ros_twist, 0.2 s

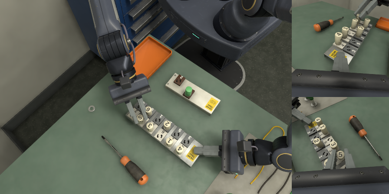R 567 206 72, 21 66 -72, 95 -30 0, 20. L 496 389 36, 58 -66 -48, -75 -66 -1, 0. Camera 671 431 737, -22 -36 -91, -77 63 -7

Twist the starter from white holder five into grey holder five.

right_twist: {linear: {x: 0.000, y: 0.000, z: 0.000}, angular: {x: 0.00, y: 0.00, z: 0.00}}
right_gripper: {position: 0.000}
left_twist: {linear: {x: 0.000, y: 0.000, z: 0.000}, angular: {x: 0.00, y: 0.00, z: 0.00}}
left_gripper: {position: 0.000}
